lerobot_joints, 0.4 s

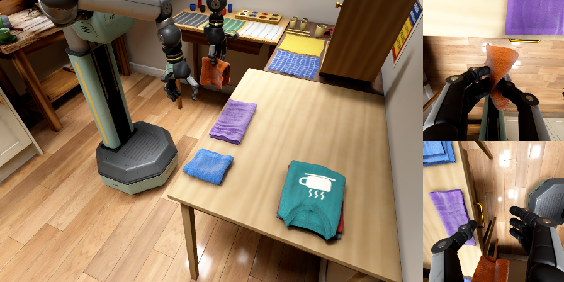R joints 121 39 -125 109 -65 9 -23, 551 -226 931, 16 0 -99, -99 0 -16, 60, tips 0 -40 145, 23 37 147, 0 38 146, -23 38 147. L joints 120 3 -123 78 -66 35 -108, 584 14 975, 0 0 -100, -5 -100 0, 8, tips 0 15 146, 23 -15 146, 0 -11 147, -23 -14 146. Torso joints 677. Base. Camera 970 -967 1508, -27 66 -70, 92 39 1
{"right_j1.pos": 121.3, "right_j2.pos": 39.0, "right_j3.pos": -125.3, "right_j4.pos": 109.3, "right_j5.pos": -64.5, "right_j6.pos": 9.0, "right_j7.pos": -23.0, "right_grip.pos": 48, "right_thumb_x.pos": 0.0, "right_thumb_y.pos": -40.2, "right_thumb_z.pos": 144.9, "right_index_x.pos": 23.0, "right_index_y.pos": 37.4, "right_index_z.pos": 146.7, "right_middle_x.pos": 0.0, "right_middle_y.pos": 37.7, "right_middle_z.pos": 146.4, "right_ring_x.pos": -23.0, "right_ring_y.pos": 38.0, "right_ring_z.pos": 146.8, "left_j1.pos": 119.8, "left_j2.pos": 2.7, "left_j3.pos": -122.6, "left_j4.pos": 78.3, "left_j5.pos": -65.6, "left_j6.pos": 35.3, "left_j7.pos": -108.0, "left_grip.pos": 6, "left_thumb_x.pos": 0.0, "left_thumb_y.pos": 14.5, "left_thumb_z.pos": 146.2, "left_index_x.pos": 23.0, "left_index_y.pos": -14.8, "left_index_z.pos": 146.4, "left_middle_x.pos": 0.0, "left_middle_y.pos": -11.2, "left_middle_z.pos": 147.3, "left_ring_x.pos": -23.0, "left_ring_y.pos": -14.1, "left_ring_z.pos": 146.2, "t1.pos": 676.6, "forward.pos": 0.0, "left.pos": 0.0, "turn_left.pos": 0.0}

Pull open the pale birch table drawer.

{"right_j1.pos": 121.0, "right_j2.pos": 38.4, "right_j3.pos": -125.3, "right_j4.pos": 108.7, "right_j5.pos": -64.5, "right_j6.pos": 9.2, "right_j7.pos": -23.1, "right_grip.pos": 48, "right_thumb_x.pos": 0.0, "right_thumb_y.pos": -39.7, "right_thumb_z.pos": 144.8, "right_index_x.pos": 23.0, "right_index_y.pos": 37.7, "right_index_z.pos": 146.7, "right_middle_x.pos": 0.0, "right_middle_y.pos": 37.5, "right_middle_z.pos": 146.8, "right_ring_x.pos": -23.0, "right_ring_y.pos": 38.2, "right_ring_z.pos": 146.9, "left_j1.pos": 119.6, "left_j2.pos": 2.7, "left_j3.pos": -122.9, "left_j4.pos": 77.9, "left_j5.pos": -65.5, "left_j6.pos": 35.5, "left_j7.pos": -108.4, "left_grip.pos": 0, "left_thumb_x.pos": 0.0, "left_thumb_y.pos": 9.9, "left_thumb_z.pos": 144.8, "left_index_x.pos": 23.0, "left_index_y.pos": -14.5, "left_index_z.pos": 147.2, "left_middle_x.pos": 0.0, "left_middle_y.pos": -4.3, "left_middle_z.pos": 144.6, "left_ring_x.pos": -23.0, "left_ring_y.pos": -14.2, "left_ring_z.pos": 146.2, "t1.pos": 676.6, "forward.pos": -60.3, "left.pos": -36.9, "turn_left.pos": -0.1}
